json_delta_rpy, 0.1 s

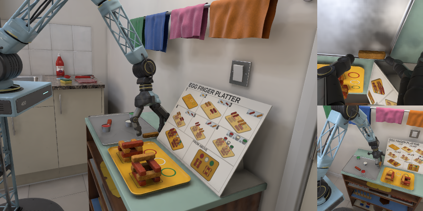R 699 -18 900, 13 -24 -96, 90 44 1, 83, tips 0 -54 176, 30 125 157, 0 51 179, -30 122 159. Camera 673 -961 1277, 6 96 -27, 100 -5 5

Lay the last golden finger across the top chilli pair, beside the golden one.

{"arm": {"position": {"x": -2.0, "y": -0.2, "z": 0.7}, "grip": 0.55}}
